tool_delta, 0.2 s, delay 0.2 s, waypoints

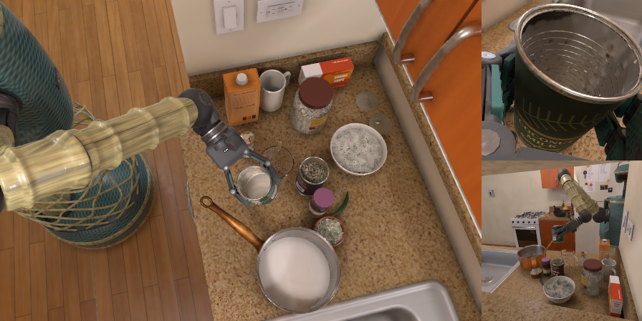R 41 866 282, 63 42 -66, -78 28 -56, 73. Camera 1087, 0 93 37, 100 0 0

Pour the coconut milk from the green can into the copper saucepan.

R456509404499500472495
